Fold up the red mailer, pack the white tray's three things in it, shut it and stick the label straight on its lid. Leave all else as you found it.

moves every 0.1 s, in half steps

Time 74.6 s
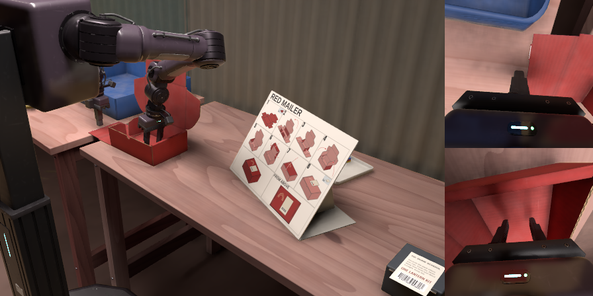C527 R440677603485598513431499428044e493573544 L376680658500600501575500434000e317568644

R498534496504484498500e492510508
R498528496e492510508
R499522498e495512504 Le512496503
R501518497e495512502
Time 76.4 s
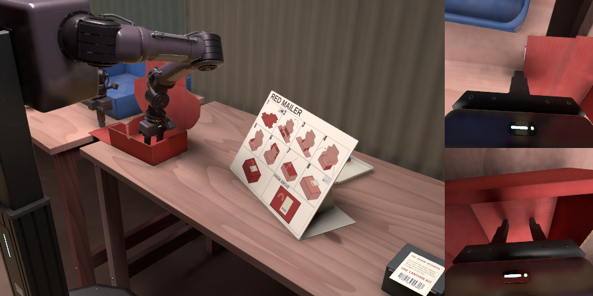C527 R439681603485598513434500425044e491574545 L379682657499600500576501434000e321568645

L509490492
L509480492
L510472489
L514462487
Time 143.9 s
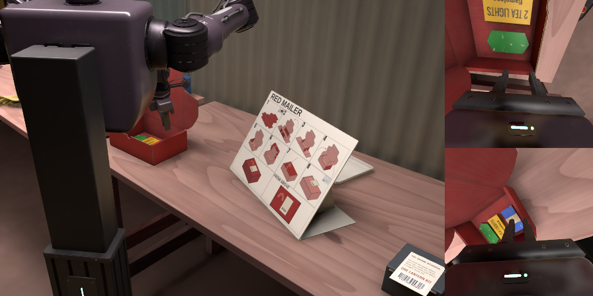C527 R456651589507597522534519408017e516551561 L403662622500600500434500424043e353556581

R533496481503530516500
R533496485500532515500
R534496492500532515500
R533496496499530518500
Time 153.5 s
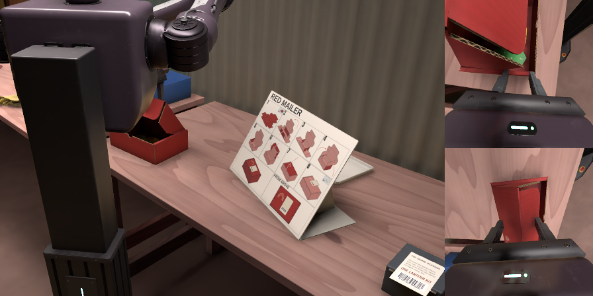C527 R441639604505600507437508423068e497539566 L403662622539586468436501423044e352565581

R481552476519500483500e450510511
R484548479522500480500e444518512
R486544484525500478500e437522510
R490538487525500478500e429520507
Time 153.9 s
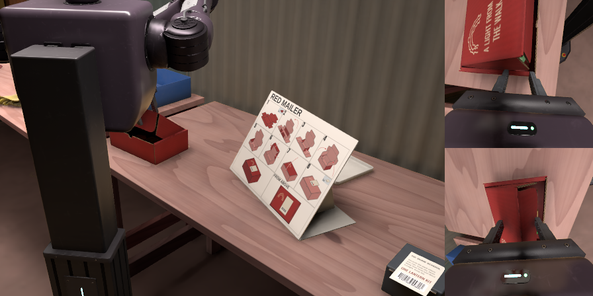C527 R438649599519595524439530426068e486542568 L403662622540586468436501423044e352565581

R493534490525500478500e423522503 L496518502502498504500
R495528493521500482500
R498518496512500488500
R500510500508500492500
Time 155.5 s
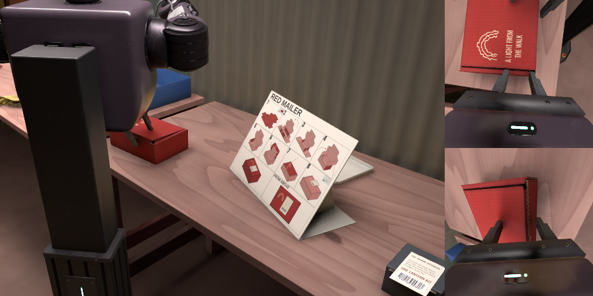C527 R433664594525592531443540429072e471553569 L403662622540586468436501423044e352565581

R500526500495500504500e521534504
R501516502497500503500
hold
hold
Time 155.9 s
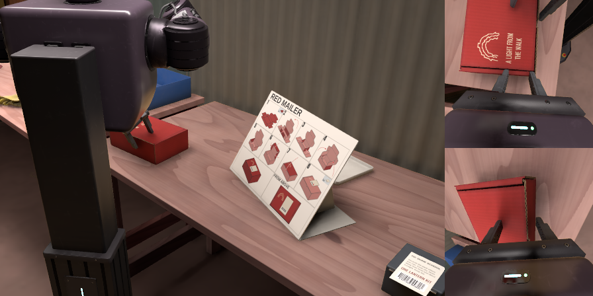C527 R433666594524592530442539429072e474557569 L403662622540586468436501423044e353565581

R501470497498498501462 L497482503506496508460
R501436493500496500500 L499446507510492513460
R509430485504488498500 L500432509512484512460
R517444475508478494500 L498446505514476511500
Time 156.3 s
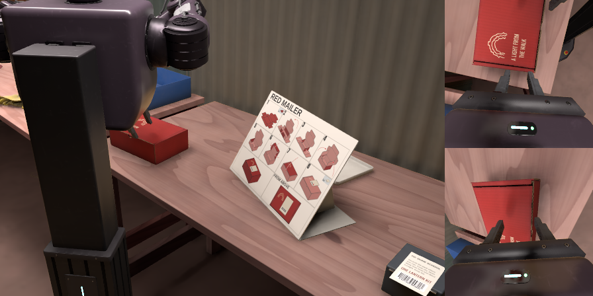C527 R434655593523591533447540425059e477550569 L402653625535591477444501417030e345559579

R523458477510476493500e513458494 L500460504512472508463
R518470481508478494500e511468495 L498470510510470507500
R515482489505484496500e512482497 L496480515510470507500
R509490496504490498500 L498482516510470507500
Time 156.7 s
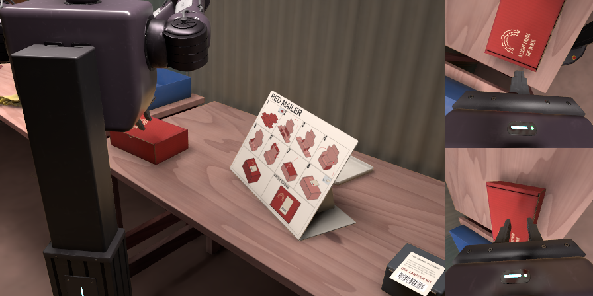C527 R438649590521589542461546421034e480543568 L402647628533594493464506407000e337557575

R505496498 L498482514510470507500
L496480511511470506500
L495482509511470504500e485492491
L497482508509474505500
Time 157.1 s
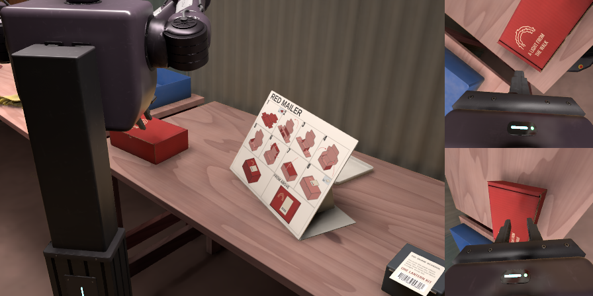C527 R438649590520588542461547421034e481542568 L400643631529595507486512402000e332555572

L498488505506482504500
L501494502503488503500
L500498500
hold
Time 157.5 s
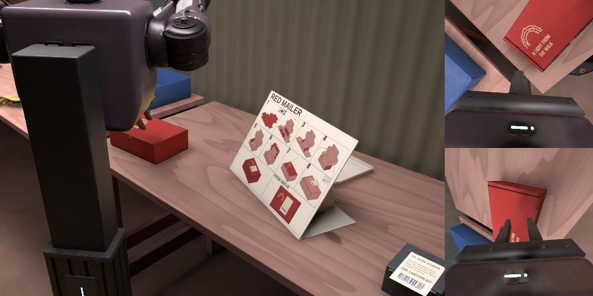C527 R438649590520588542461547421034e480542568 L400642632527596512493514401000e331555572

L501498497
hold
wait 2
R503498497 L504500498
L506500499
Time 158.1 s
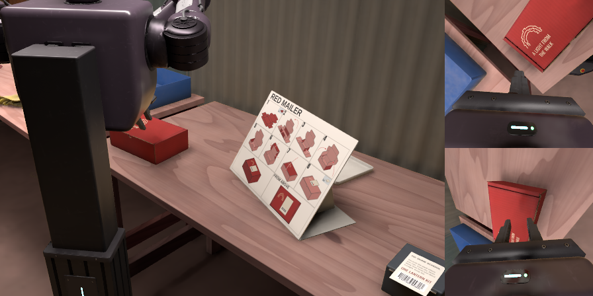C527 R438649589520588542461547421034e481542568 L400642632527596512493514401000e332555572

R503498497
hold
L501498497
hold
B499500498
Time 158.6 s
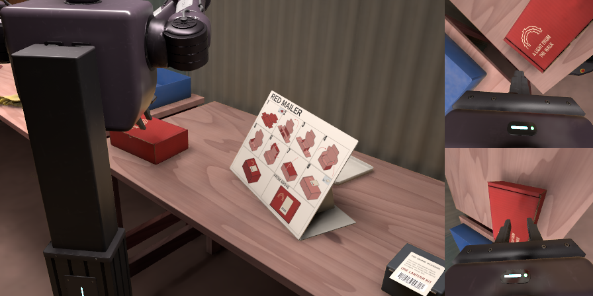C527 R438648589520588542461547421034e481542568 L400642632527596511493514401000e332555572

B496498492
B490494482
B483491470
B477489460
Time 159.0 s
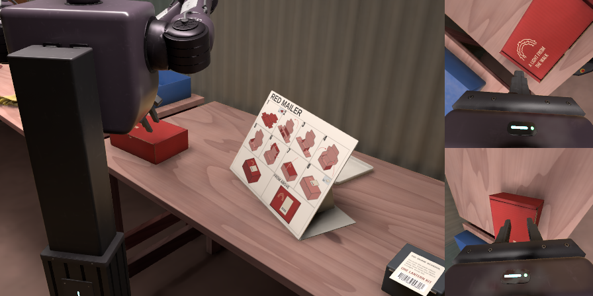C527 R447649583523588541456547423034e487542561 L412642629528596509486514402000e338555573

B472486450
B467484443
B463483436
B460482430
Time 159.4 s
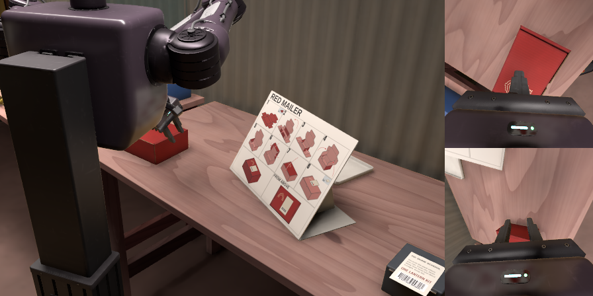C527 R470649561530588536443547433034e503542534 L444642612529596504468514406000e359555571

B459481426
B457480423
B456480422
B456480423
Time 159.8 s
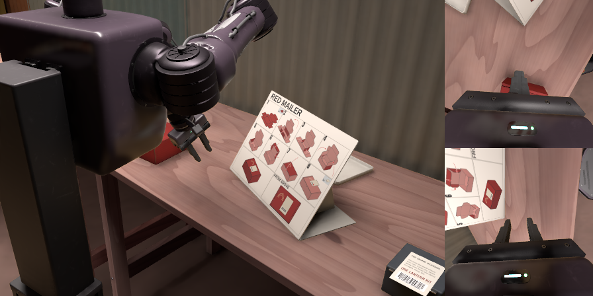C527 R492649528538588528428547448034e518542494 L479642583529596497447514416000e387555564

B458481425
B460482429
B463483434
B466484441
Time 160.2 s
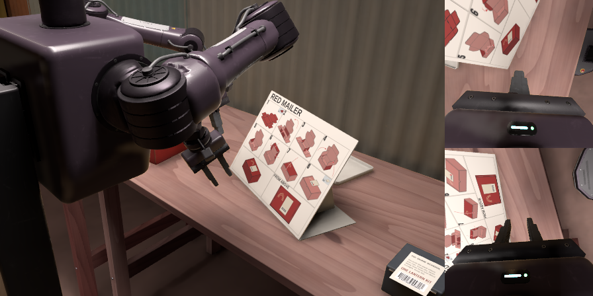C527 R505648493543588519419547465034e523542454 L504642550528596492430514430000e411555551

B471486449
B477488458
B482491467
B488494478
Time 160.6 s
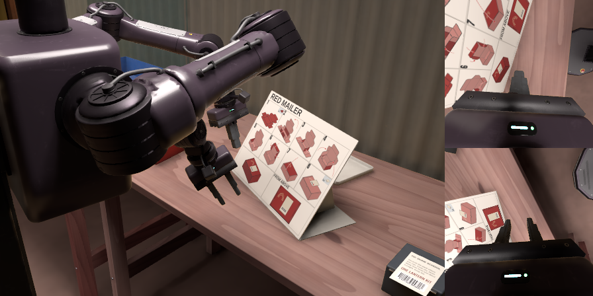C527 R509648473545588514415547475034e522542429 L515642530526596488422514439000e424555541

B494497489
hold
hold
hold
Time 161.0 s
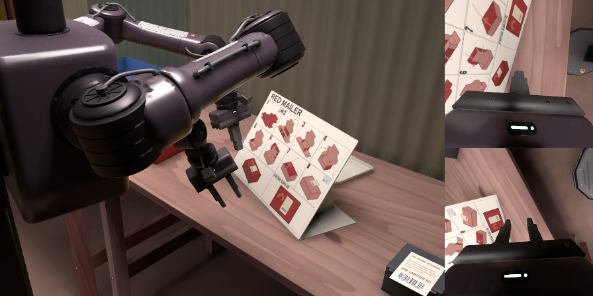C527 R509649472545588513415547476034e522542426 L516642529526596488422514439000e425555539

hold
hold
R534500468505494491500
R569502443509488485500
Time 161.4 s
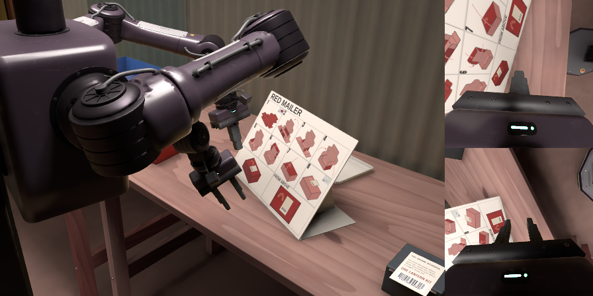C527 R514649468548586517418551474034e523541424 L515642529527596488422514439000e425555539

R581502431512486482500e541484440 L501500497
R583502431512486482500
R580502434510488483500e555508410
R575502436510488483500e563528380
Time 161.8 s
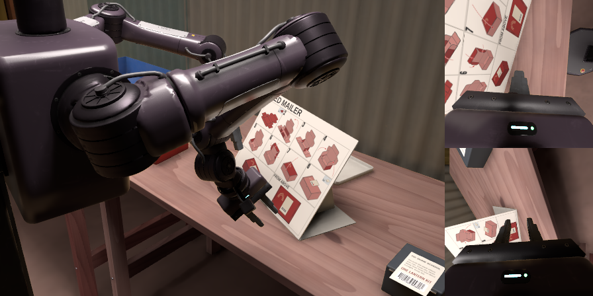C527 R532649454557577529428563471034e534540408 L516642529527596488422514439000e425555539

R569504439511488484500e554528365
R565502443511488484500e533506367
R553500452509490485500e517502375
R537498466507492490500e509522371
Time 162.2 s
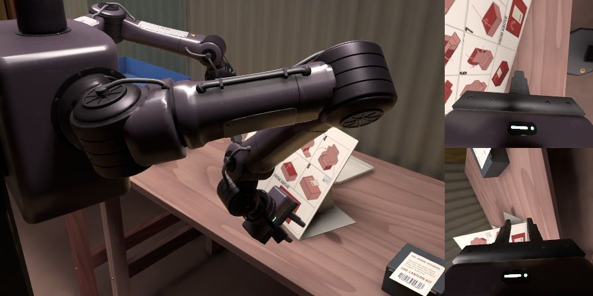C527 R546650443562569538438573470034e542543380 L516642528526596488422514439000e425555539

R529500476504492494500e499548365
R528500479504494494500e486560369
R531498476505494491500e478556390
R539498470506492489500e470548408
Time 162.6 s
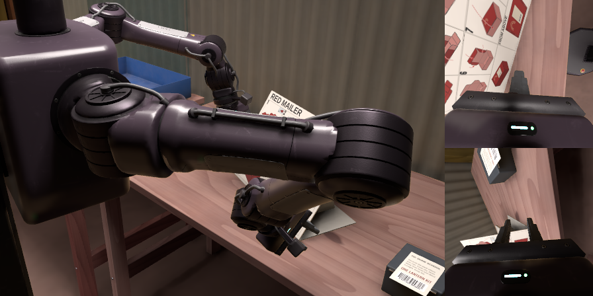C527 R553651437564564542443576470034e539555351 L516642528526596488422514439000e425555539

R554500459510488487500e462540410
R570498445512486482500e453532414
R576498438511484480500e449530420
R577498436511484480500e451524434
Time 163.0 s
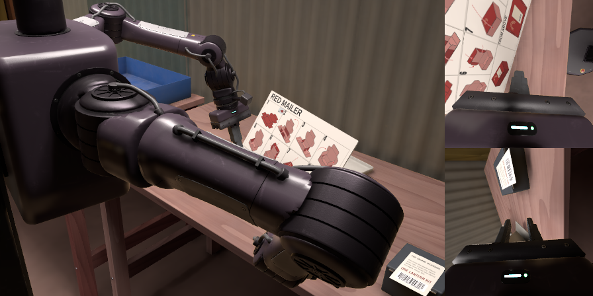C527 R568651425567553553456585471034e529562332 L516642528526596488422514439000e425555539

R577500436512486482500e457518451
R576498438512486482500e468516468
R573500437512486482500e482512484
R564500446510488483500e494512496
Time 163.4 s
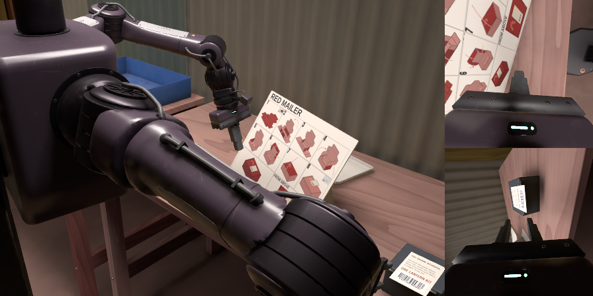C527 R585651410567538564471592475034e521565323 L516642528526596488422514439000e425555539

R543498464506492489500e501508502
R522498481504494494500e502510504
R508496492
hold
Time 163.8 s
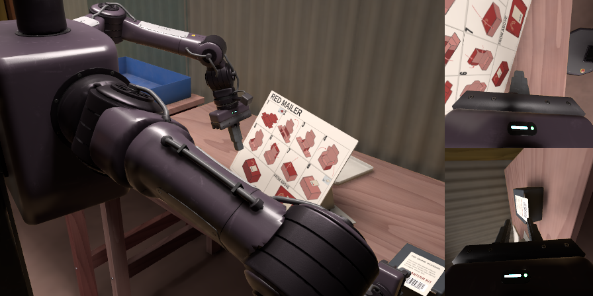C527 R591651406566534567476594476034e521567322 L516642528526596488422514439000e425555539

hold
hold
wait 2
R495498502
R493498505
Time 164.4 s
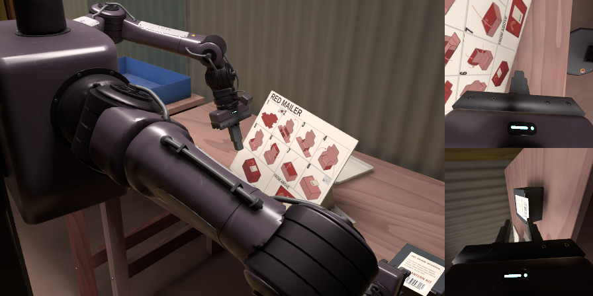C527 R590651407566534567476594476034e521567322 L516642528526596488422514439000e425555539

R495498504
hold
hold
R518532516507500490500
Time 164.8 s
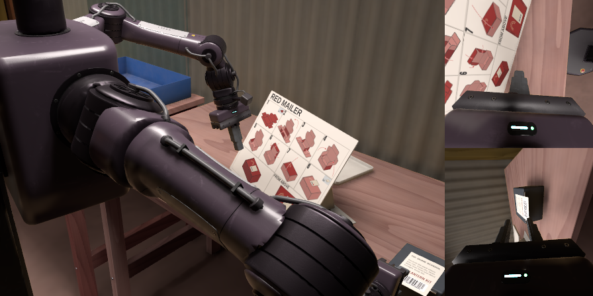C527 R590651407566534567476594476034e521567322 L516642528526596488422514439000e425555539

R536560532513500485500
R536552541512498488500
R531524535508500492500
R522508525504502494500
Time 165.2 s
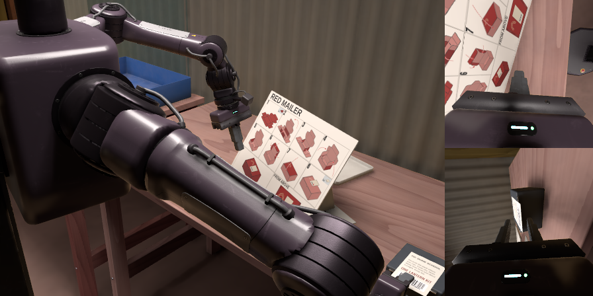C527 R598662415568523570484597484034e529580337 L516642529526596488422514439000e425555539

R515500520502500495500
R507498512501500497500
hold
hold
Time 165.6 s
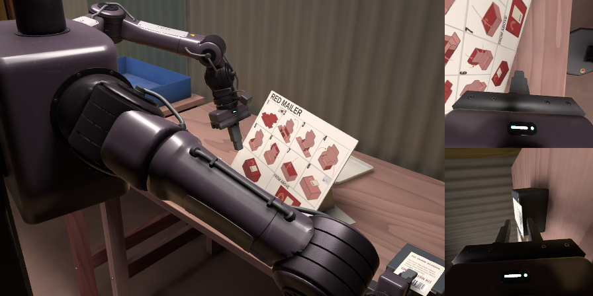C527 R601662417569521570486598485034e530582340 L516642528527596488422514439000e425555539

hold
R497498499500500500466
hold
hold
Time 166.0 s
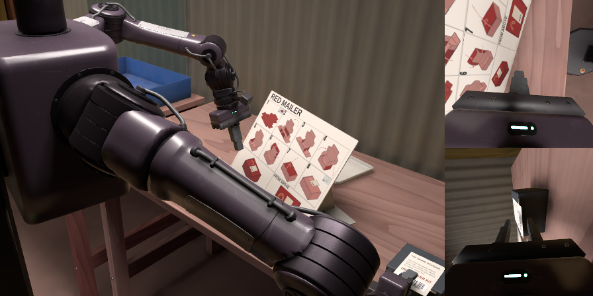C527 R601662417569521570486598485033e530582340 L516642528526596488422514439000e425555539

R496496502
hold
hold
hold
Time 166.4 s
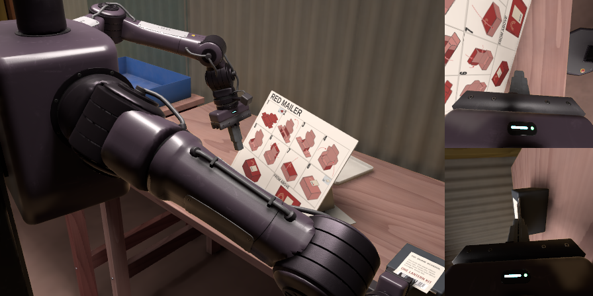C527 R601662417569521570486598485000e530582340 L516642528526596488422514439000e425555539

hold
R493482494499500503500
R486462489497500503500
R473444475
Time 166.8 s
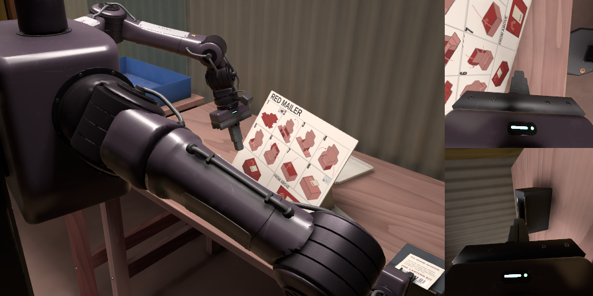C527 R599657416568523569484597484000e529578336 L516642528526596488422514439000e425555539

R462434464498498501500
R455432458
R456436460
R468452472500500500500
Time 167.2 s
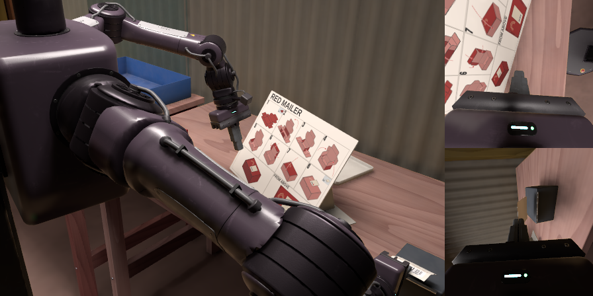C527 R591643407568524569483597483000e520567322 L516642528526596488422514439000e425555539

R480472485
R491486495
hold
hold
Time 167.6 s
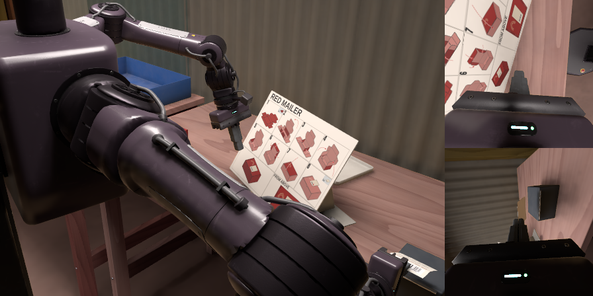C527 R589641406568524570483597483000e517564319 L516642528526596488422514439000e425555539

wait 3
R497498499
hold
R497498499
hold
hold
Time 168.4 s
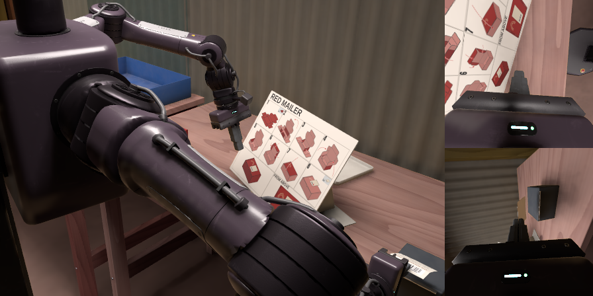C527 R589641405568524570483597483000e517564319 L516642528526596488422514439000e425555539

R468498532500502500500
R441500565
R430500579502502499500
R431500576501504497500e535528539
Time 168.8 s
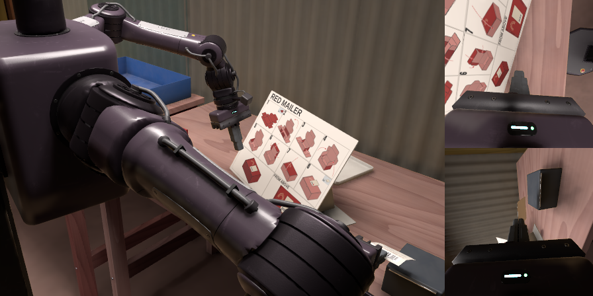C527 R579641416569523569483597484000e520567322 L516642528526596488422514439000e425555539

R431500576e538530547
R433500576500504500500e539534553
R432502574
R432500574502502499500
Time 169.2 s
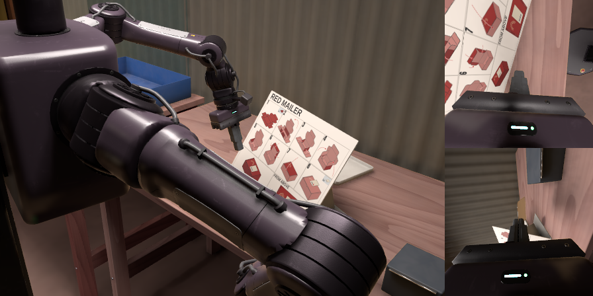C527 R565642433571523567483597484000e528575333 L516642528526596488422514439000e425555539

R430500575501504497500
R433500576e514570571
R433500576502502499500e498578564
R432500574502504499500e481588561
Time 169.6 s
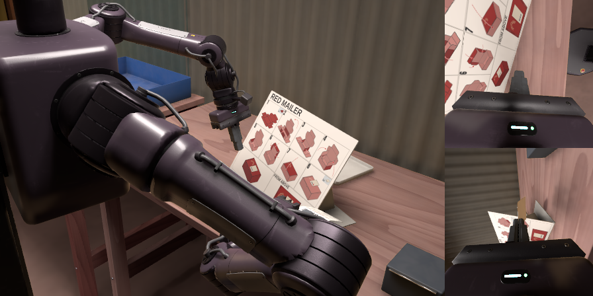C527 R550642450572522566484598485000e530590347 L516642529526596488422514439000e425555539

R432500574e464594557
R432500574e448594556
R432500574502504499500e436594559
R432500574e422590561
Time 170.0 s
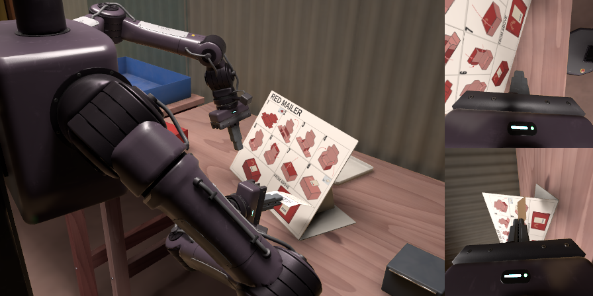C527 R536642466574522564483598486000e519611360 L516642529526596488422514439000e425555539

R432500574499502498500e412582558
R433498571501502497500e402570561
R435498570502504499500e396558561
R439500564e396544557
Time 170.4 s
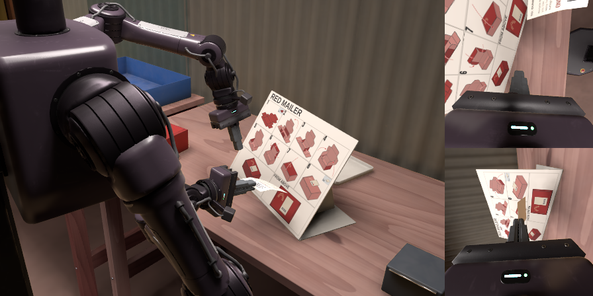C527 R521643483576521562484598487000e498627373 L516642529527596488422514439000e425555539

R455500546500502500500e424526540
R474498525e458512525
R489498509e485504511
hold
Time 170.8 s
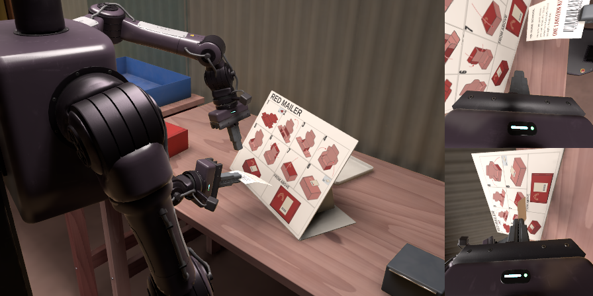C527 R514643490577521561484598487000e486631379 L515642529527596488422514439000e425555539

hold
hold
hold
hold
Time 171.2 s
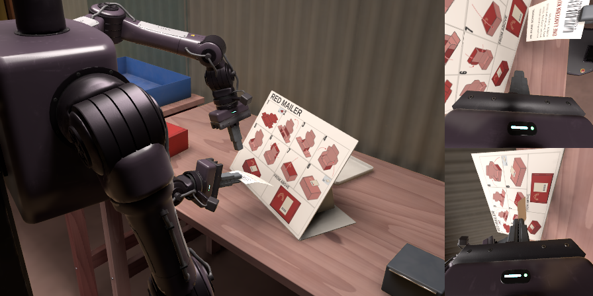C527 R514643490576521561483598487000e486631379 L516642529526596488422514439000e425555539

R501500497
R502500495
hold
hold
